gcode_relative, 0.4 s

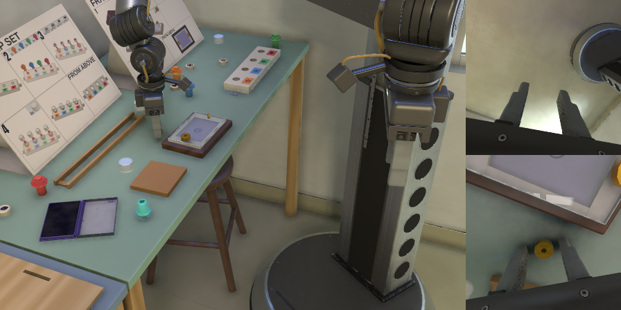R 393 -348 15, 0 0 -100, 40 92 0, 42. L 382 418 351, 0 0 -100, -68 -74 0, 40. Base. Camera 866 804 781, -43 -70 -57, -84 54 -3

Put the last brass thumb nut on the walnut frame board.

T1 G91 G1 X0.2 Y-0.1 Z-0.5 A0.0 B0.1 C0.0 S1.6
